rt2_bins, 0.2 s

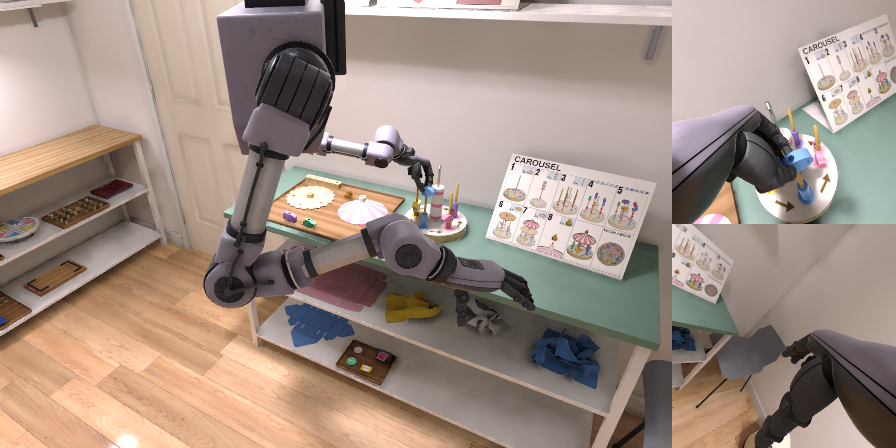R 380 -301 306, 36 -12 -92, 93 13 35, 96, tips 15 -12 123, 26 105 124, 5 106 125, -16 106 122, -40 102 103. L 381 430 189, 25 -24 -94, -73 -68 -2, 11, tips 15 -33 124, 22 -59 125, 5 -58 125, -12 -43 55, -28 -40 51. Base. Camera 120 -934 885, -3 85 -52, 100 1 -4

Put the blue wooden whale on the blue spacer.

0 128 128 128 128 128 128 0 128 128 128 128 128 128 128 128 128 128 128 128 128 128 128 128 128 110 128 128 128 255 128 128 128 128 128 128 128 128 128 128 128 128 128 128 128 128 128 128
